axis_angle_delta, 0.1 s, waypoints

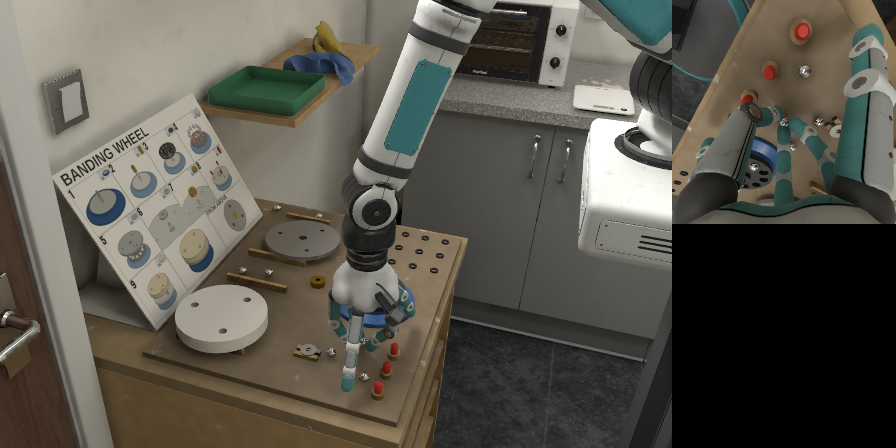R 444 236 892, 0 0 -100, 98 -21 0, 12, tips 0 -14 147, 101 -33 139, 8 11 147, -9 12 146, -99 -32 140. Base. Camera 231 990 1562, 28 -81 -51, -94 -34 2

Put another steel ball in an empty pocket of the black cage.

position: -0.3 -2.2 2.0; rotation: -0.23 0.25 0.94 0.3; gripper: 0.0; thumb: 0.0 0.4 -0.2; index: 0.0 -0.1 0.0; middle: -0.2 -0.3 -0.2; ring: 0.2 -0.3 -0.1; little: 0.2 0.0 0.1
base: 0.0 0.1 0.0
